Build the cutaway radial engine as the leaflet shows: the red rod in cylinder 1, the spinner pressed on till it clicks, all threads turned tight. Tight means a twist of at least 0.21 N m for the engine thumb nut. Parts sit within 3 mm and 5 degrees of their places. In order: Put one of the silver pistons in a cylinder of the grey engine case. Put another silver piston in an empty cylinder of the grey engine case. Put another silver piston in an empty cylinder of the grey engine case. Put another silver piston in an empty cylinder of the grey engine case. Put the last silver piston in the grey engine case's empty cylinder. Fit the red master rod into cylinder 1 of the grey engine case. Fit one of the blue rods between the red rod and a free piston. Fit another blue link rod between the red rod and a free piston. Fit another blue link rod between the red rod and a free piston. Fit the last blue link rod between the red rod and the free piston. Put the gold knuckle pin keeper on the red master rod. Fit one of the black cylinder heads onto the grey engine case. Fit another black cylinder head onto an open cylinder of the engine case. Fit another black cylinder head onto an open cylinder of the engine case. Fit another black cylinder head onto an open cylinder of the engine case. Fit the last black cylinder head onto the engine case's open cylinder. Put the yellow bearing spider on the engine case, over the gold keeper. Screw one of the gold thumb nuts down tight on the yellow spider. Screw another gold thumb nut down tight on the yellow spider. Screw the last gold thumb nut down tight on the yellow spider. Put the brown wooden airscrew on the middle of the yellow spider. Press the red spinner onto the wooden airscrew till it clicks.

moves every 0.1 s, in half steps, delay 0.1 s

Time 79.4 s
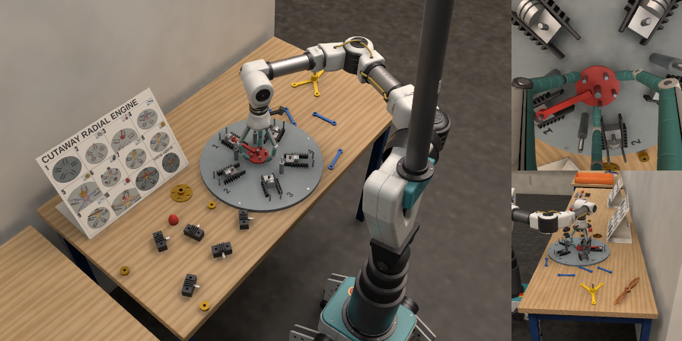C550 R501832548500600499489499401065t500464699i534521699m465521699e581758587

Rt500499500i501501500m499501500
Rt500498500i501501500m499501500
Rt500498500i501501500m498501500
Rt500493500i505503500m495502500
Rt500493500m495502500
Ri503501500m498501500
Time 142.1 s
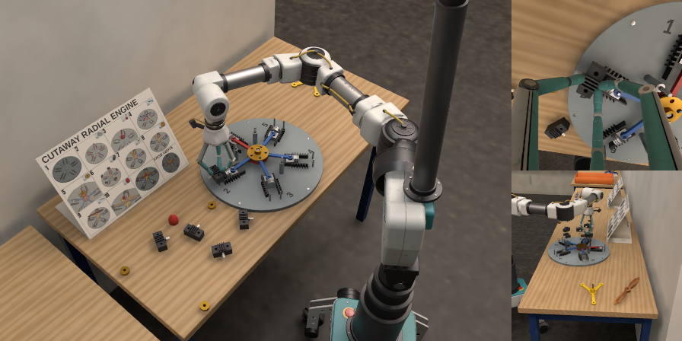C550 R469824523500600500584500554017t500472699i505506698m494506697e545755569

R502530498
R502520498t500515496i498493498m502493498
R502508498t500505499i500497500m500497500
Rt500499500i501500500m499500500
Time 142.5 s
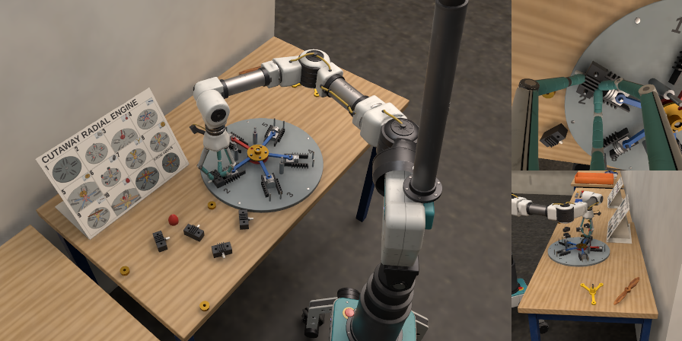C550 R469828523500600500584500555017t500472699i506506698m494506697e545756569

Rt500498500i501500500m499500500
Rt500498500i502501500m498501500
Rt500498500i503501500m497501500
Rt500495500i508503500m492504500
Rt500493500i515506501m485507501
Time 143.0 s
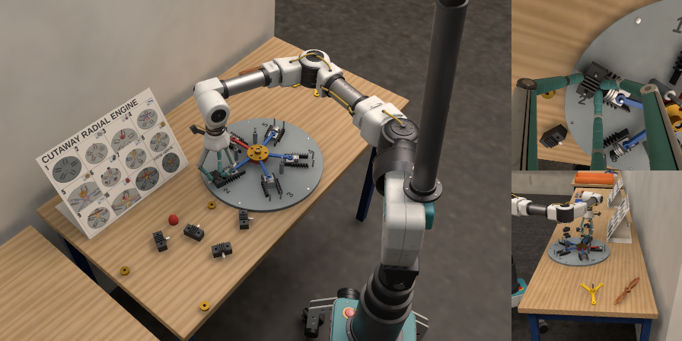C550 R469829523500600500584500554026t500468699i510508698m490509698e545756569

Rt500496500i514506501m486506501
Rt500501500i510504501m491503501
Rt500504500m496501501
Rt500504500
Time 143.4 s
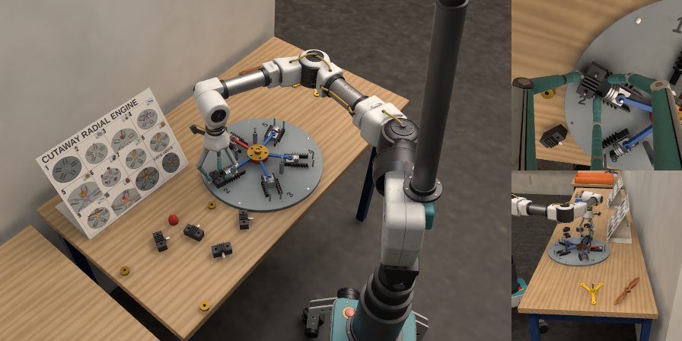C550 R469829523500600500584500554047t500465699i524514699m476514699e545756569

Rt500504500
Rt500504500
hold
Ri501500500
hold
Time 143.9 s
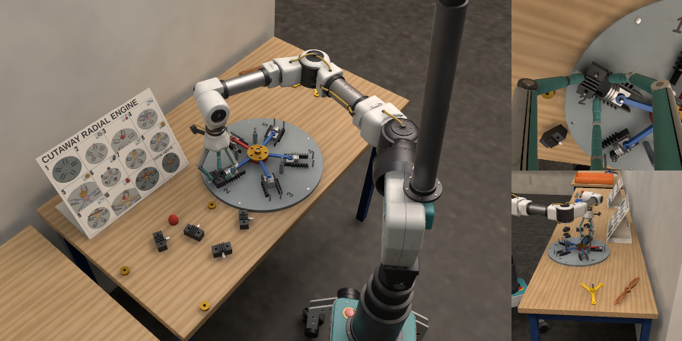C550 R469828522500600500584500555045t500470700i525514699m475515699e545756569

R502490498
R502476498
R504460488500496500500t500501500
R505444468500490500500
R506444436500474500500t500501500
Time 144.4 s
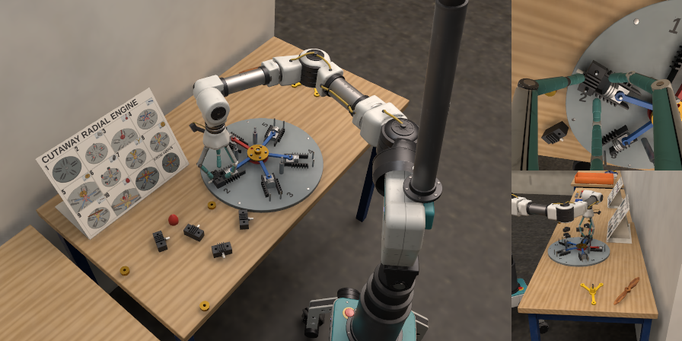C550 R469824521500600500583500556045t500471700i525514699m475515699e545755568

R508456400500452500500
R509472372502430500500
R511486354502416500500
R511494348500412500500e428494437
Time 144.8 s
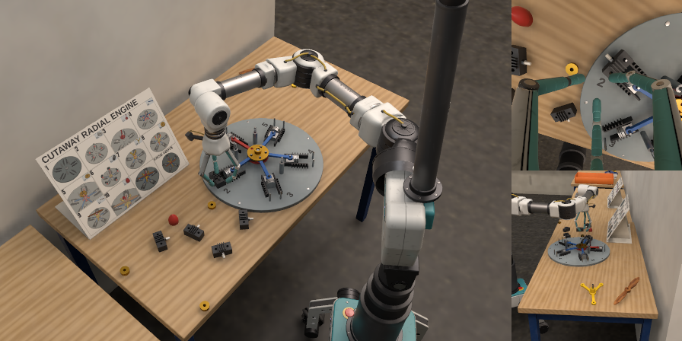C550 R470818504500600500561500579044t500472700i525514699m475515699e536753562

R512500345500410500500
R512504345500410500500
R512510345500408500500
R511516350500412500500
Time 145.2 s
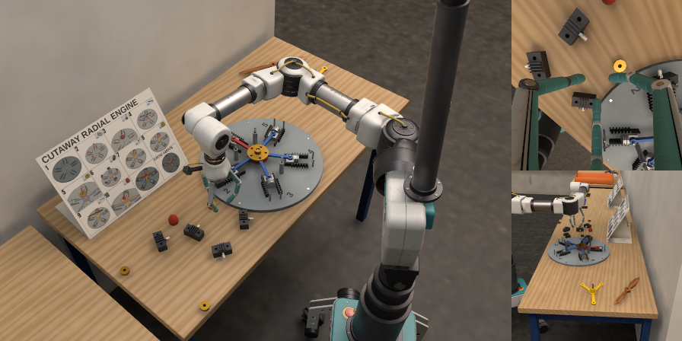C550 R472819479500600501515499599044t500472700i525514699m475515699e524752550

R511524358500418500500
R510532378500434500500
R509538410498456500500
R506534444498478500500
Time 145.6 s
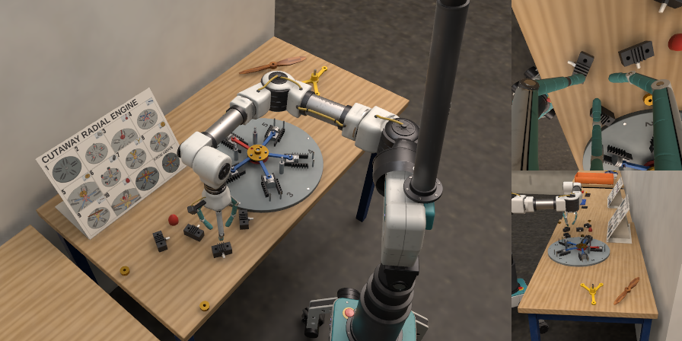C550 R473824459500600501476499597044t500472700i525514699m475514699e514755537

R505522474
hold
hold
hold
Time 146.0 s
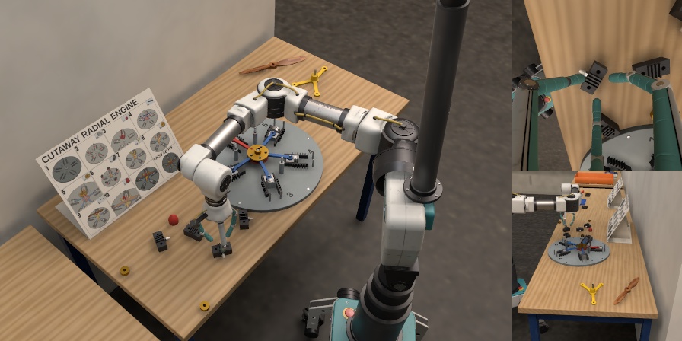C550 R473827456500600500472500596044t500472700i525514699m475514699e513756535

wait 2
R502512498
R502526500
R502530500
R502524500500498500500
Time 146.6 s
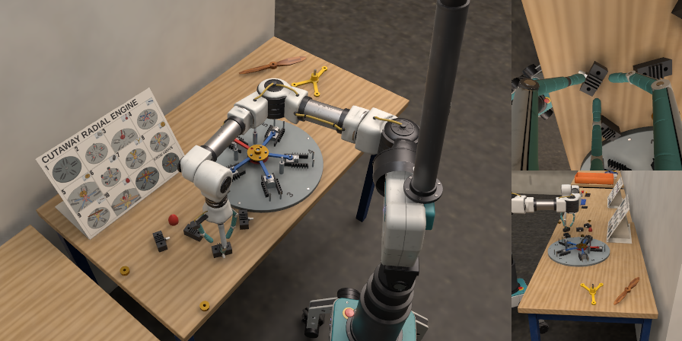C550 R473830456500600500472500596044t500472700i525514699m475514699e514758535

R502512498
hold
hold
Rt500503500i498499500m502499500
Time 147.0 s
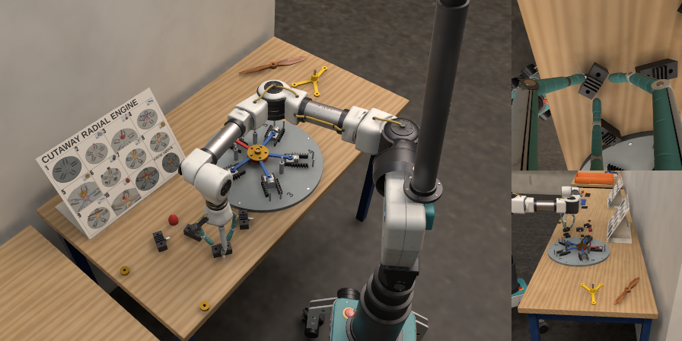C550 R473832456500600500472500596044t500472700i525514699m475514699e514759535

Rt500505500i496498500m504498500
Rt500505500m504498500
Rt500499500i496498500m504498500
Rt500498500i496498500m504497500
Ri496498500m504497500
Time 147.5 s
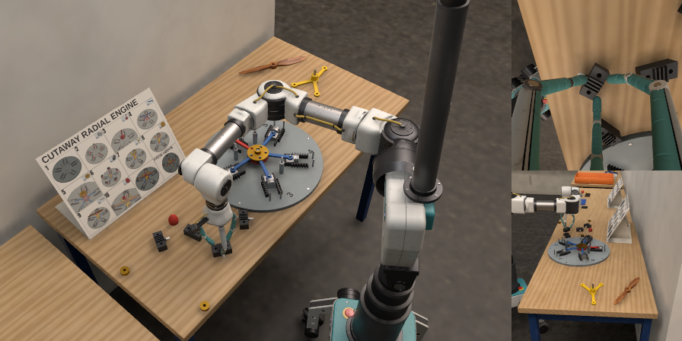C550 R473832456500600500472500596036t500475700i521512699m480512699e514759535

Ri496498500m504497500
Ri496497500m504497500
Ri496497500m504497500
Ri496497500m504497500
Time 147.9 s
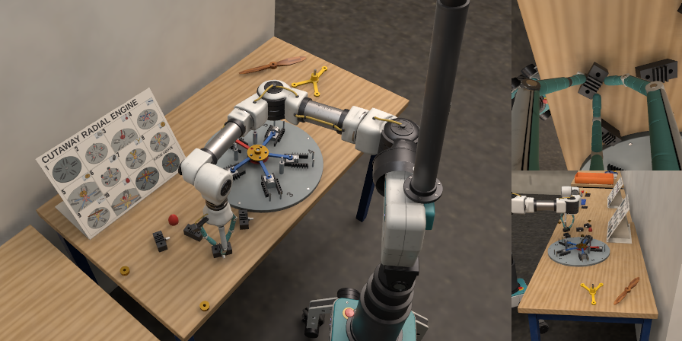C550 R473832456500600500472500596031t500473700i517510699m484510700e514759535

R502500498i496497500m504497500
Ri496497500m505497500
Ri496497500m505497500
Ri495497500m505497500
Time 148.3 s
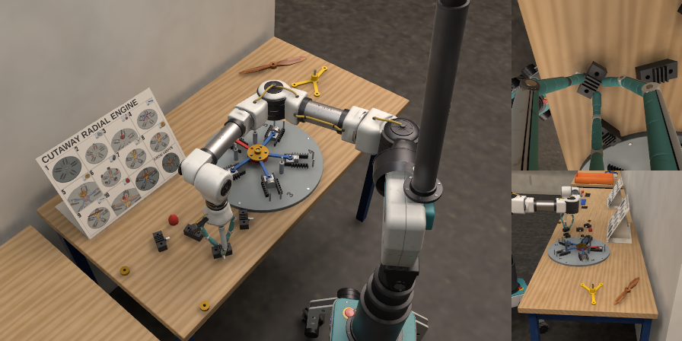C550 R473832456500600500472500596025t500471700i513507700m488507700e514759535

Ri500500499m502498499
Rt500508498i494496497m506495497
Rt500513496i489492494m512491494
Rt500517495i484489493m516488492
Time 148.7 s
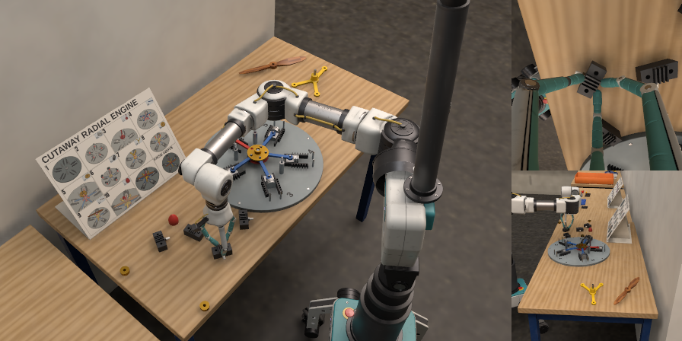C550 R473832456500600500472500596021t500472700i510507699m491507699e514759535

Ri486490494m515488493
Rt500515496i488489494m510489494
Ri489489495m510488495
Ri490488495
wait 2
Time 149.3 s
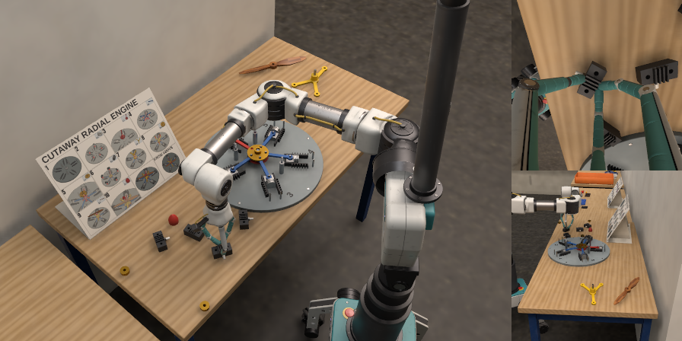C550 R473832456500600500472500596016t500472699i505506698m496507698e514759535

R502484498
R502468502500502500500m509488495
R501442516500508500500
R501424538500520500500i491487495m508487495
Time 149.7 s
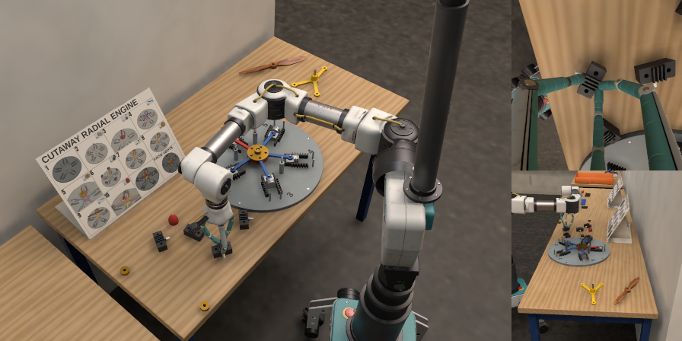C550 R473828457500600500473500596016t500472699i505506698m496506698e514757536

R501418574500544500500
R500424610500570500500e553462578
R501440640500594500500e569470594
R500456656500608500500e582478599
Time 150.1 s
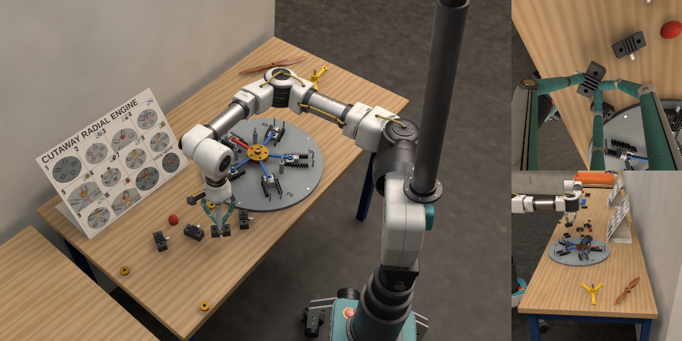C550 R473817472500600500504500600016t500472699i505505698m495506698e521751546

R500470662500616500500i492487495
R500480666500620500500
R500488666500620498500
R500492666500620498500m507487495
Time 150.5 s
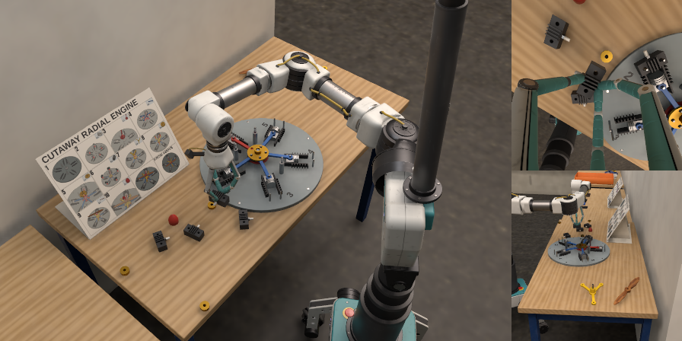C550 R473813498500600499564501577016t500472699i505505698m496506698e535750561

R500494666502620500500
R500496666502620500500i493487495m506488496
R500496668502620500500e574500545
R500496668502620500500e569498540
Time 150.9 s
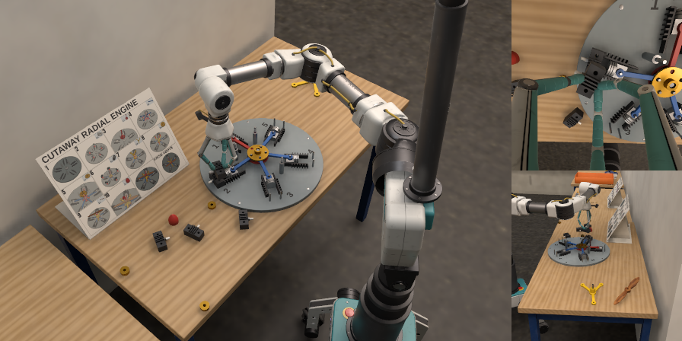C550 R472813525500600499598500521016t500471699i505505698m495505698e548751570

R500496668502620500500e561496532
R500498666502618500500i494486495m506488496
R500502662502606500500
R500508654502590500500
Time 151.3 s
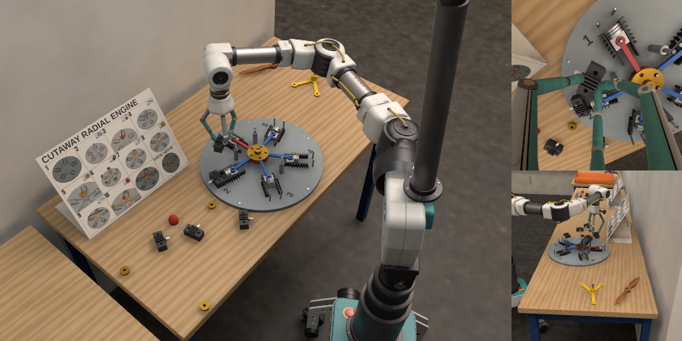C550 R472813549500600500593500464015t500471699i505505698m496505698e556750574

R501516626502560502500
R501522592502536502500t500517496i494486495m504488496
R502518552
hold
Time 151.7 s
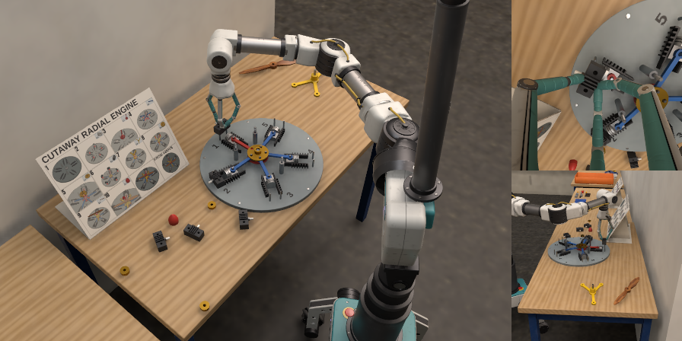C550 R472816570500600500575500434016t500471699i505505698m495505698e561752577

hold
hold
hold
R504498494
hold
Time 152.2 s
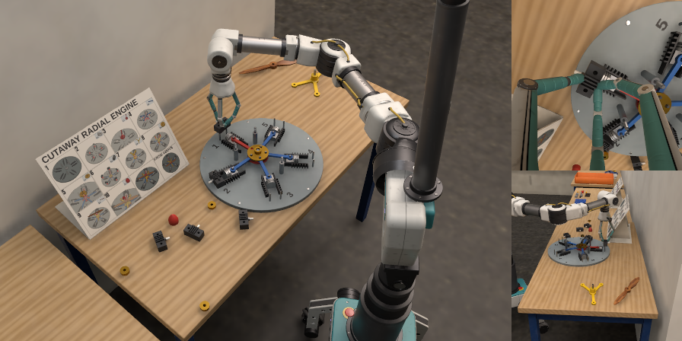C550 R472817571500600500575500434016t500471699i505505698m495505698e561752577

R504502494
R504504494
R502512496
R502514496
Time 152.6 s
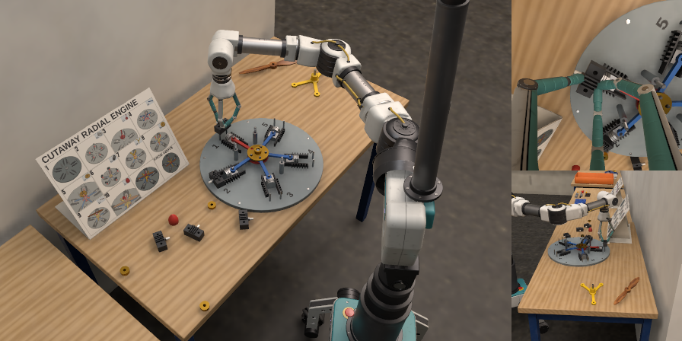C550 R472818571500600500575501434016t500471699i505505698m495505698e561753577

R502512498
hold
hold
hold
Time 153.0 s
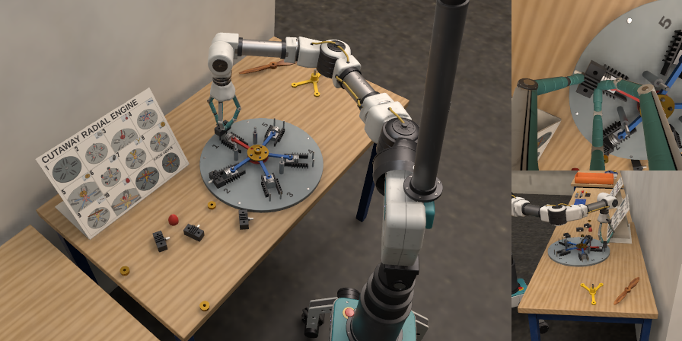C550 R472820571500600500575500434016t500471699i505505698m495505698e561753577

hold
R502508496
R502520496500498500500
R504532498
R502532498
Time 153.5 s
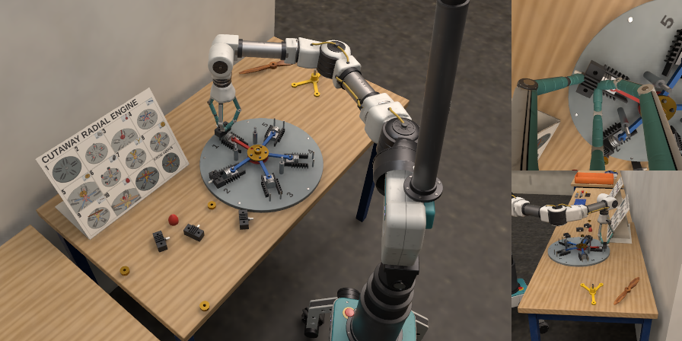C550 R472823571500600500576500435015t500471699i505504698m495505698e561754577

R502524498
R502516498t500513497i495491497m504492498
Rt500505499i499497499m501497499
Rt500499500i501500500m499500500
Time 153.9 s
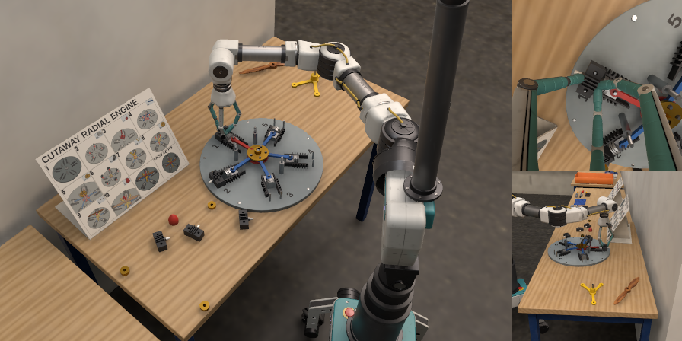C550 R472826571500600500576500435016t500470699i505505698m495505698e561755577

R502502498t500499500i501501500m499501500
Rt500499500i502501500m498501500
Rt500498500i503502501m498502500
Rt500495500i509505502m493504501
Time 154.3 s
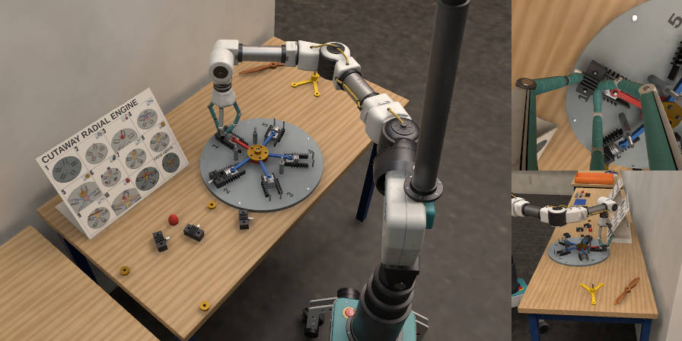C550 R472827571500600500576500435019t500468699i506505697m493506698e561755577

Rt500493500i519510502m484508501
Rt500497500i525513503m484508501
Rt500501500i523511502
Rt500503500i505502500
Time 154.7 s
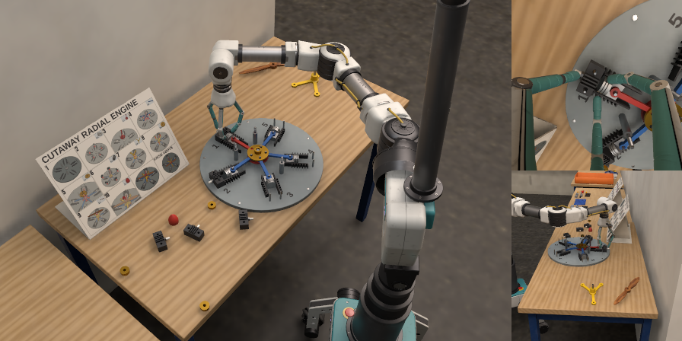C550 R472827571500600500576500435053t500463699i529517699m477515699e561756577

Rt500504500i497498500m498500500
Rt500504500i494497500
Rt500505500
Rt500504500
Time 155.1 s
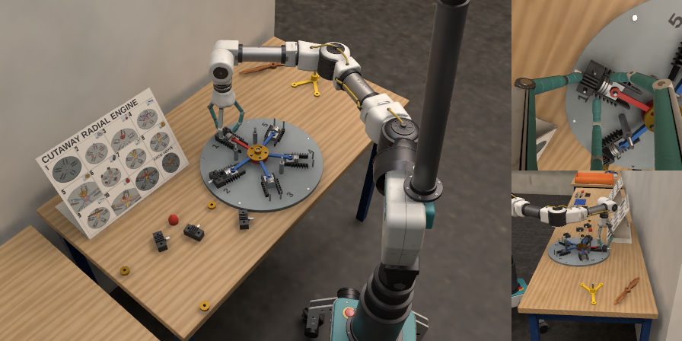C550 R472827571500600500576500435048t500467700i526515699m475515699e562756577

Rt500503500
hold
R502490494t500503499i497498499m503498499
R500476490t500508498i491495498m509495498
R491466470500498500500t500513497i485491496m515491496
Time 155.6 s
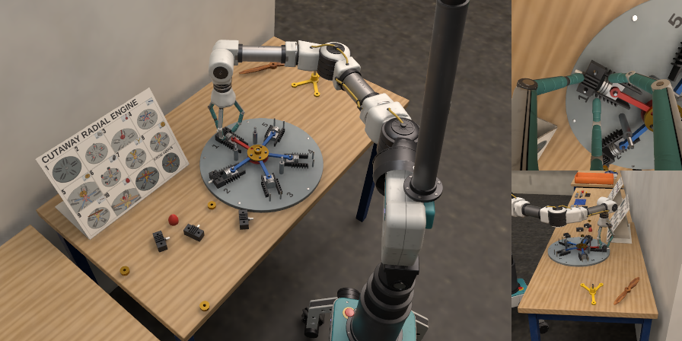C550 R472826571500600500576500435040t500471699i522513698m478513698e561755577

R478462437500492500500t500500501i503502501m497502501
R462466401500482500500t500494502
R451474374500470500500e429488467
R445480358500460500500
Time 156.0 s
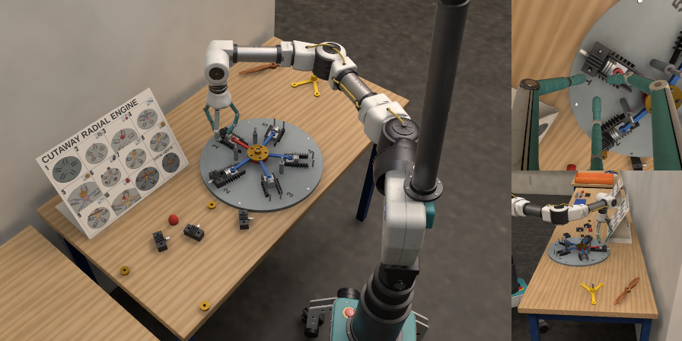C550 R467821558500600500581500441043t500472700i524514699m476514699e555754574

R443486350500454500500
R441490348500450500500
R441494348500450500500
R441494348500450500500
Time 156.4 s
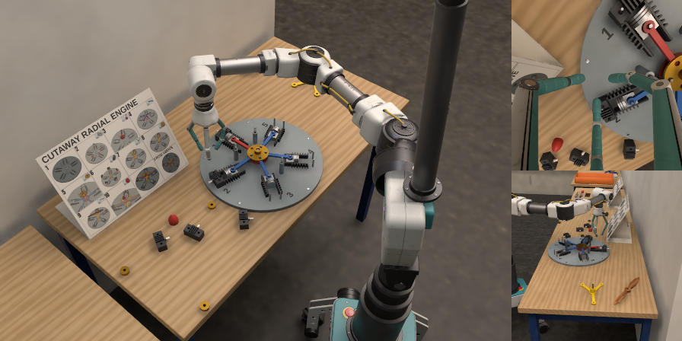C550 R457820535500600500593500464044t500472700i525514699m475514699e541752565

R440496348500450500500
R440496348500448500500
R440498348500448500500
R442500348500448502500
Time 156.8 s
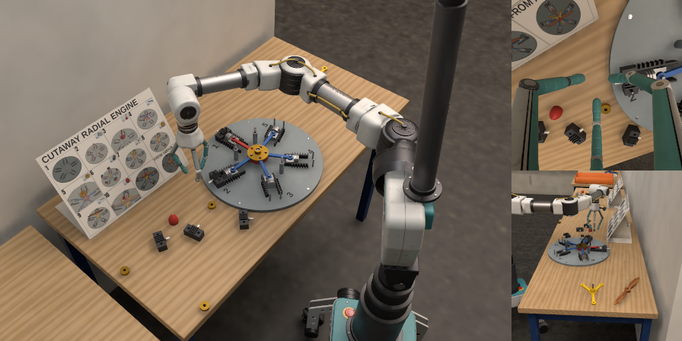C550 R447820511501600501600499491044t500472700i525514699m475514699e526752552

R443500348498448502500
R443502348498450502500
R441506350500450500500
R443512352500452500500
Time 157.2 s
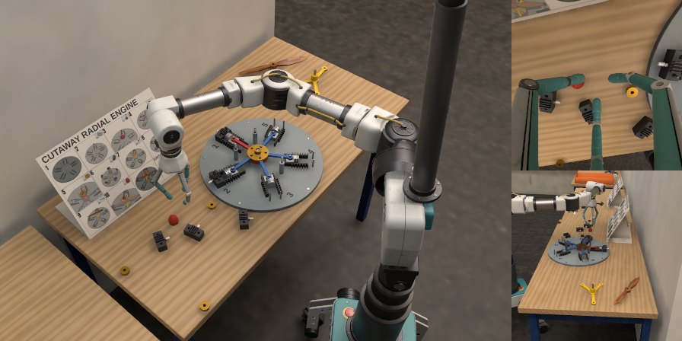C550 R439820490500600500599500516044t500472700i525514699m475514699e516752539

R445518356500458502500
R453524374500468502500
R465532403
R478530439500490502500
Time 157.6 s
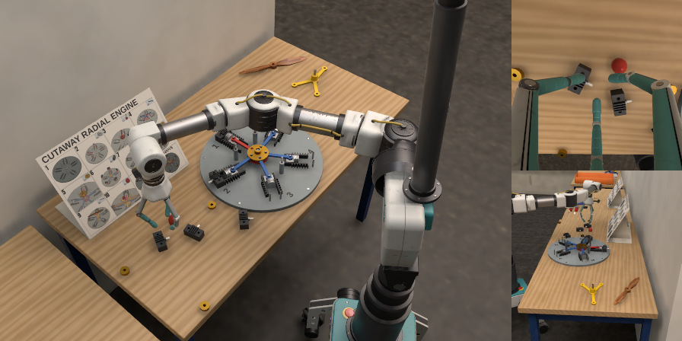C550 R429824466501600500592499539044t500472700i525514699m475514699e504754513

R489520468
hold
hold
hold
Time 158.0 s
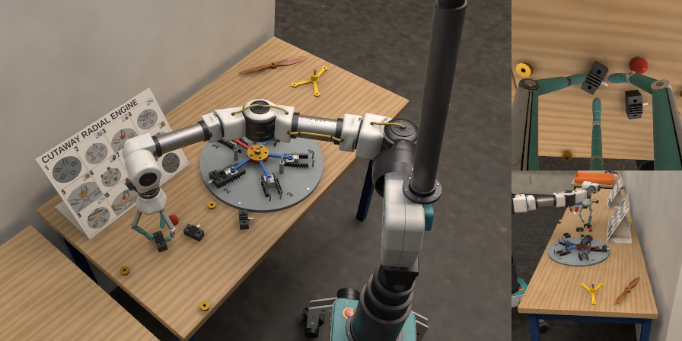C550 R427827462500600500591500541044t500472700i525514699m475514699e503755510

hold
R504512500
R506524500
R506530500
R504524498
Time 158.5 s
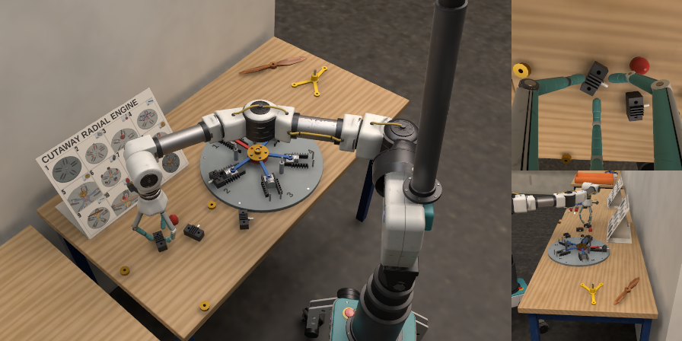C550 R428830462500600500591500541044t500472700i525514699m475514699e504757510

hold
hold
hold
Rt500503500i498499500m502499500
Rt500505500i496498500m504498500
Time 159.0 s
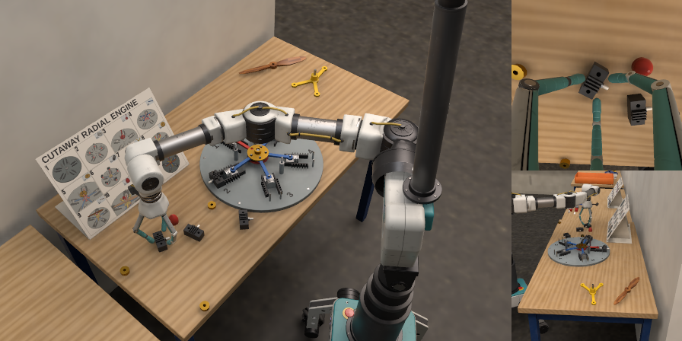C550 R428832462500600500591500540044t500472700i525514699m475514699e504758510

Rt500505500
Rt500501500i496498500m504498500
Ri496498500m504498500
Ri496497500m504497500
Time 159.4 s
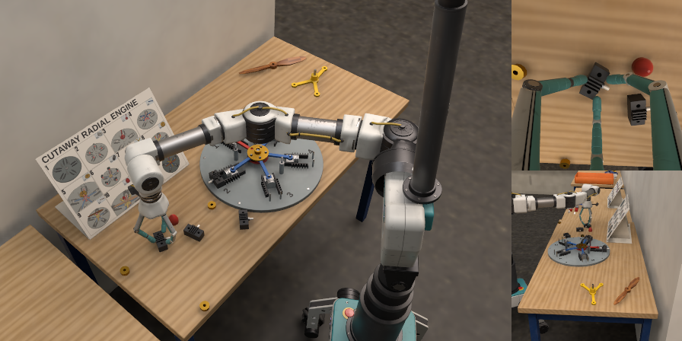C550 R428832462500600500591500540035t500475700i520512699m480512699e504758510

Ri496497500m504497500
Ri496497500m504497500
Ri496497500m504497500
Ri496497500m504497500
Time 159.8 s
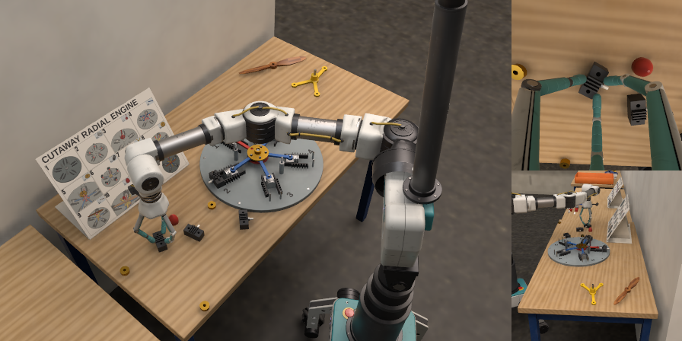C550 R428832462500600500591500540029t500474700i516509699m484510699e504758510

Ri496497500m504497500
Ri495497500m505497500
Ri500499500m505496500
Rm505496499
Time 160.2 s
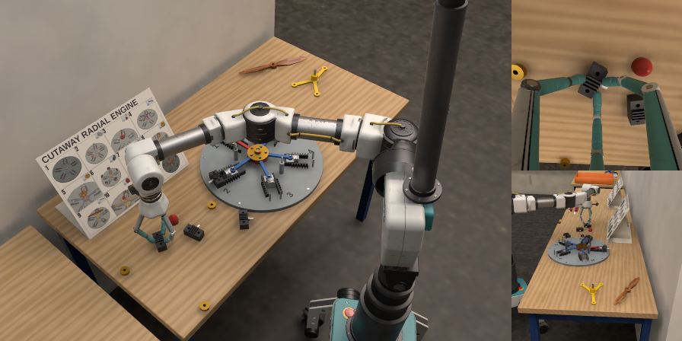C550 R428832462500600500591500540026t500473700i513508700m488508700e504758510

R502500498t500504499i495497498
Rt500510497i487493495m510493495
Rt500515496i481489493m516489493
Rt500517495i485488494m516488493
Ri492488496m510488495
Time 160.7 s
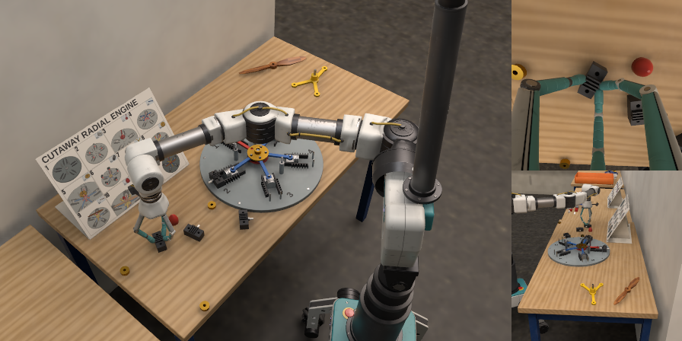C550 R428832462500600500591500540017t500474700i505508698m495508698e504758510

Rm508487495
Ri494487496m507487496
hold
Ri495486496m506486496
